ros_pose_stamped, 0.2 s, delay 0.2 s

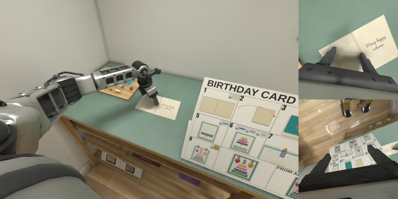R 301 -161 1205, 0 0 -100, 0 100 0, 110. L 568 282 866, 28 -18 -94, -54 -84 0, 70. Base. Head 30 42. Camera 112 42 1325, 64 37 -67, 50 -86 0
right_pose: {position: {x: 0.3011, y: -0.1607, z: 1.2047}, orientation: {x: 0.000, y: 1.000, z: 0.000, w: 0.000}}
right_gripper: {position: 0.1100}
left_pose: {position: {x: 0.5676, y: 0.2821, z: 0.8656}, orientation: {x: 0.945, y: -0.280, z: 0.162, w: 0.048}}
left_gripper: {position: 0.0702}
base: {forward: 0.0000, left: 0.0000, turn_left: 0.000}
head: {pan: 0.527, tilt: 0.736}

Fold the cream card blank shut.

right_pose: {position: {x: 0.3016, y: -0.1603, z: 1.2045}, orientation: {x: 0.000, y: 1.000, z: 0.000, w: 0.000}}
left_pose: {position: {x: 0.4977, y: 0.2806, z: 0.8586}, orientation: {x: 0.950, y: -0.287, z: 0.121, w: 0.036}}
left_gripper: {position: 0.0703}
head: {pan: 0.526, tilt: 0.735}
